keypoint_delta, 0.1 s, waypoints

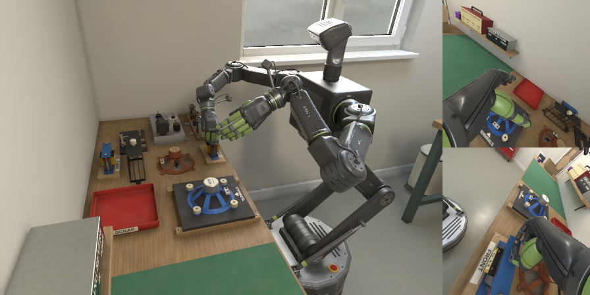R -21 610 1123, 0 100 0, 23 0 -97, 7, tips 17 31 107, 18 62 108, 7 43 74, -10 40 66, -21 39 59. L 22 376 837, -77 56 31, 36 -1 93, 96, tips 15 12 123, 21 -106 124, 4 -106 125, -13 -107 122, -28 -104 102. Base. Camera 698, 1 49 87, 100 -2 0

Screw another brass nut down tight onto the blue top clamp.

R502502498489500488511500512t501501500i500499500m500500500r500500500l500500500 L500501499500499499500499499 B501500500
